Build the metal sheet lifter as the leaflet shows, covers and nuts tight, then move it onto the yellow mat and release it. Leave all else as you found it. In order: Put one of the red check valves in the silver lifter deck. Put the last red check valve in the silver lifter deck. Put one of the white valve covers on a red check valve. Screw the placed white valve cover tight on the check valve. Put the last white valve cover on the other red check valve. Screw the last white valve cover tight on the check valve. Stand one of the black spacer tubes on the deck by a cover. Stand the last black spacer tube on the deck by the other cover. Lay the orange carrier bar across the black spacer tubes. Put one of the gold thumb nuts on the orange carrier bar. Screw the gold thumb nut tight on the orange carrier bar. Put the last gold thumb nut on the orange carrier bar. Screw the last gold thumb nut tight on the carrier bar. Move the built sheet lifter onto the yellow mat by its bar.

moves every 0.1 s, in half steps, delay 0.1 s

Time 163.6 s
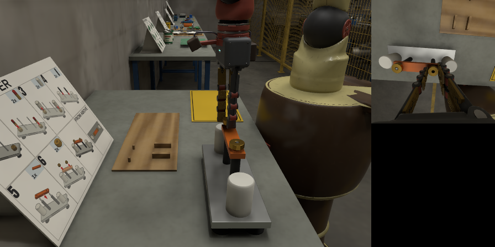C524 R524561397501600500499500600028e580421448

R502500502500616500500
R502500502500616500500
R502500500500616500500
R502500500500616500500
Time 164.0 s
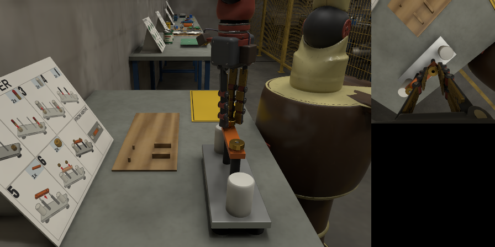C524 R524561397500600499574500568028e581421449

R502500500500616500500
R502500500500616500500
R502500500500616500500
R500500500500616500500
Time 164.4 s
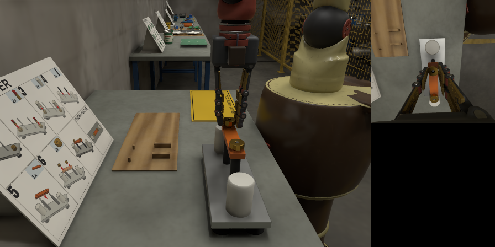C524 R524561397500600499600500490028e581421449

R500500500500616500500
R500500500500616500500
R500500500500616502500
R500500500500616502500
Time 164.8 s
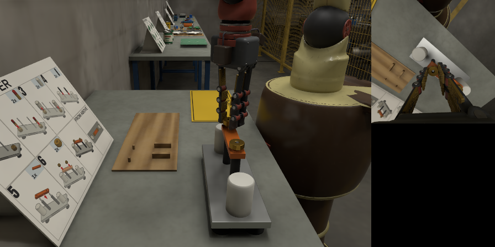C524 R525561397500600500560500420028e581421449

R500500500500616502500
R500500500500616502500
R500500500500616502500
R500500500500616502500
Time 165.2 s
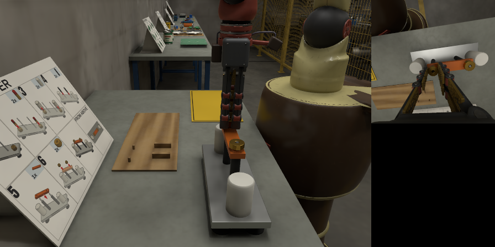C524 R525561397499600501480500402028e581421448

R500500500500616502500
R500500502500614502500
R500500502500614502500
R500500502500616502500
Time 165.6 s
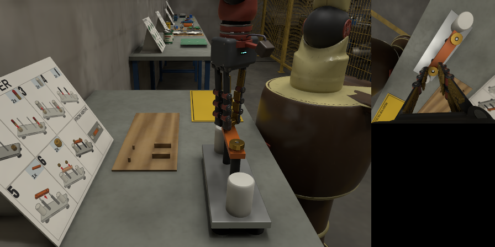C524 R525561397500600501414500449028e581421448

R500500502500616502500
R500500502500616502500
R500500502500608502514
R500500502500570502509
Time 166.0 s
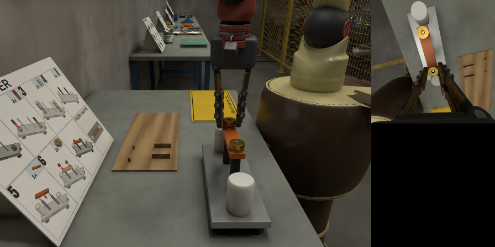C524 R524561397500600501404500530028e580421448

R500500502500528500500
hold
hold
hold
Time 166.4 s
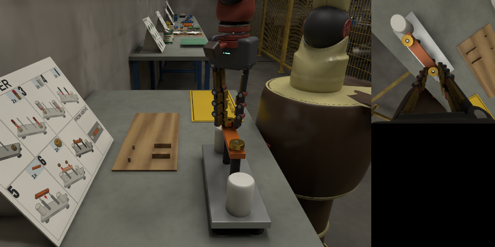C524 R524561396501600501418500558031e580421448

R503496503500492502500
R503496503498452500500
R503496503498408500500
R501498504498386500500
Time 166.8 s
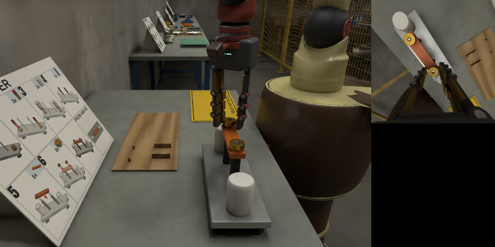C524 R524561396500600501411500546037e580421448

R500498502500380500500
R500496502500380498500
R500496502500380498500
R501496504498382500500
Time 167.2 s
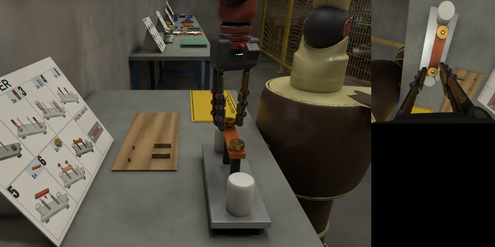C524 R524561396500600501407500463037e581421448

R501498504498382500500
R503496503500380500500
R503498503500380498500
R500496502500380498500
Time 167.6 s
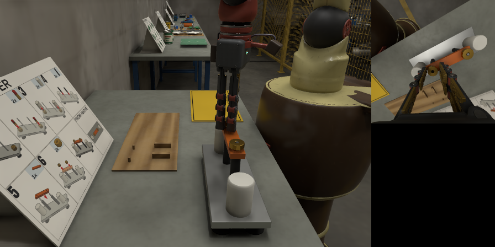C524 R524561396499600500469500405037e581421448

R500498502498382498500
R500496502498382500500
R503496503498380500500
R503496503498380500500
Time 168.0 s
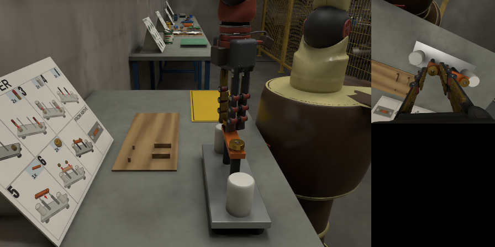C524 R524562396499600499552500415037e581421449

R501498504500380500500
R500498502500380500500
R500496502500380498500
R500496502498382498500
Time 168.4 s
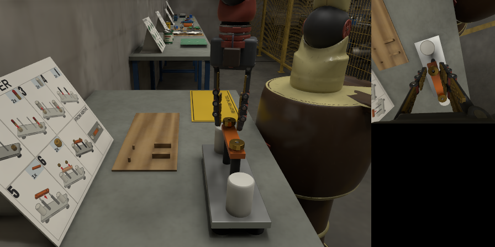C524 R524562396500600499599500486037e581421449

R501496504498382500500
R503498503498380500500
R503498503498380500500
R500498502498382500500
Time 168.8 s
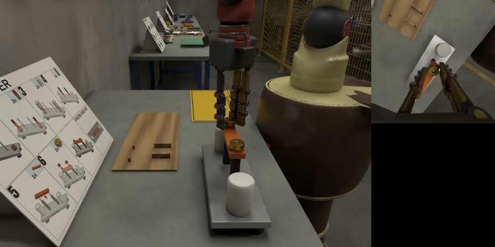C524 R524561397501600499574500567037e580421448

R500496502500390500483
R503496503500428500500
hold
hold
